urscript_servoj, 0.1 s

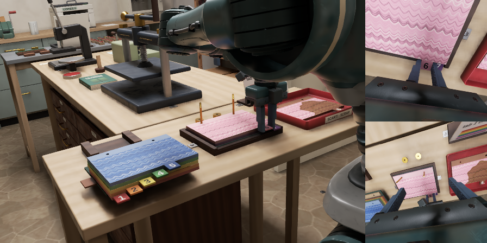R joints 103 39 -103 92 -81 85 62, 502 -186 208, 1 -1 -100, -18 -98 0, 110. L joints 82 -14 -107 77 -94 73 -97, 351 -149 38, 0 0 -100, -16 -99 0, 26. Torso joints 448. Base. Camera -252 615 423, 74 -58 -35, -64 -77 -8
servoj([1.8055, 0.6765, -1.7977, 1.6080, -1.4064, 1.4825, 1.0813]) # right
rq_move(0) # right
servoj([1.4245, -0.2370, -1.8746, 1.3399, -1.6486, 1.2789, -1.6923]) # left
rq_move(194) # left
set_torso([0.448])
set_base([0.000, 0.000, 0.0000])

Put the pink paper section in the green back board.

servoj([1.4234, -0.2394, -1.8740, 1.3341, -1.6480, 1.2793, -1.6959]) # left
rq_move(161) # left
